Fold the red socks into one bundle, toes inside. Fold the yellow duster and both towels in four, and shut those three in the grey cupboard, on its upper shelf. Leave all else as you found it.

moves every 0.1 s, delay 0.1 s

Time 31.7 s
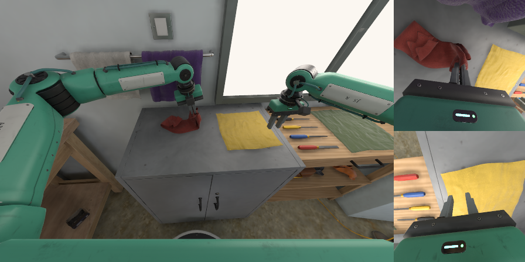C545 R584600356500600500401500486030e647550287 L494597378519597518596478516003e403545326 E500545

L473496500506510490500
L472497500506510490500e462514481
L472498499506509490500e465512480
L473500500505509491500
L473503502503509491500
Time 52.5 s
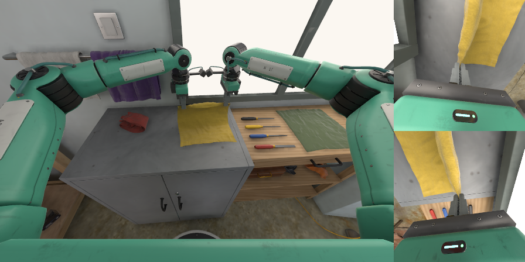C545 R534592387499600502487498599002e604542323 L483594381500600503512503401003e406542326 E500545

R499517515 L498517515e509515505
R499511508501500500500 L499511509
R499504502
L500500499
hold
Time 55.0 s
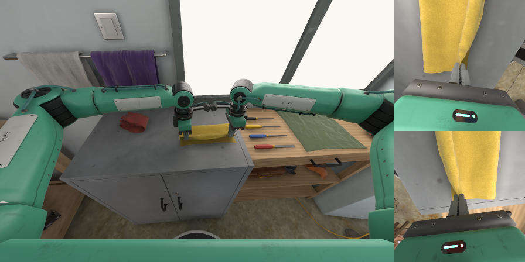C545 R538612354500600500490500599002e622550314 L487614349500600500510500401003e398554325 E500545

R499511500 L499510500
R499505499 L499505499
L500501499
hold
hold
R500498497500500500510 L500499497500500500510
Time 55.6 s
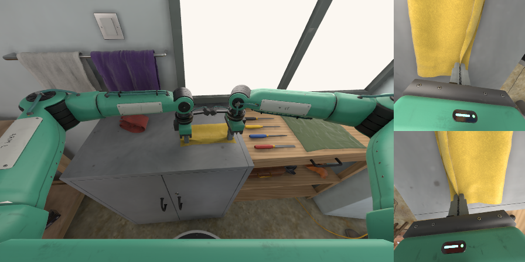C545 R538617354500600500490500599002e622553314 L487618349500600500510500401003e398557325 E500545

R500497494500500500521 L500498494500500500521e500498500
R500498493 L500498493e500498500
R500499492500500500511 L500498493500500500511e500500500
R501499493 L500499493e500501500
R501498494 L500499493e500500500
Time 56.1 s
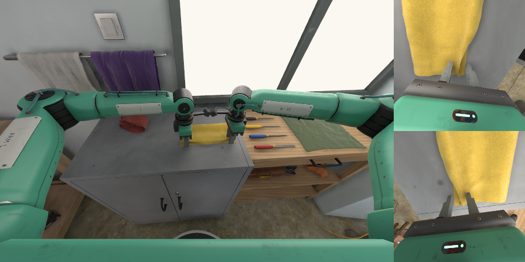C545 R538616351500600500490500599035e623553313 L487618347500600500510500401035e398556325 E500545

R500493495 L500494495e500498500
R499487497 L499487498e498493499
R499483499e499492500 L497482499
R500482500e498489500 L496482499
R500486500e499492500 L497487499
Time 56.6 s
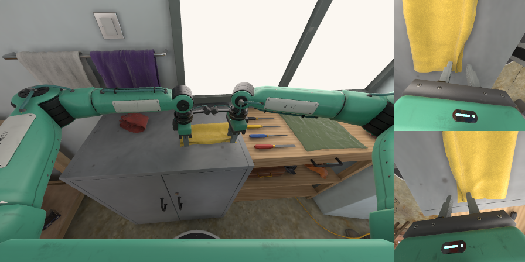C545 R539611350500600500490500599035e623550312 L487613345500600500510500401035e397553324 E500545

Re499500501
hold
hold
hold
R499499498
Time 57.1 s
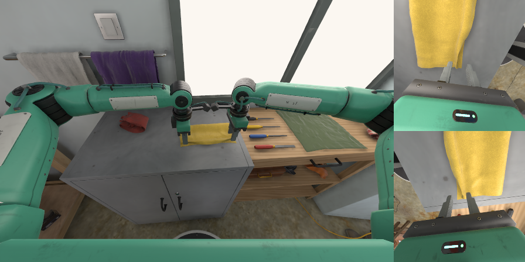C545 R539609350500600500490500599035e623549312 L486610346500600500510500401035e396552324 E500545

R499498499500503500500 L500499499500498500500
R500497502500506500500 L500497498500494499500
R500496505500511499500 L501496498501490499500
R499495506499515498500 L501495497501485498500
R499495508499517498500 L502494497501483498500
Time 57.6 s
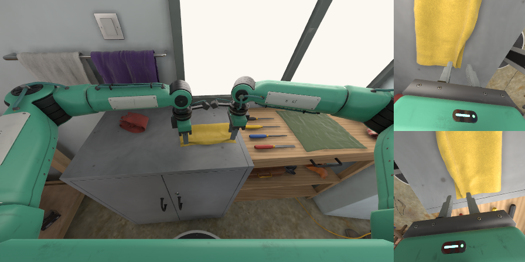C545 R539608352501600499502501600035e623548313 L487609345501600501521501402035e396551324 E500545

R498495509500517498500 L503494498501482498500
R498495509500517498500 L504495498500482498500
R499495509500518498500 L504496498500482498500
R498496510500518498500 L504497499501482499500
R497497510500517498500 L505497499501482499500
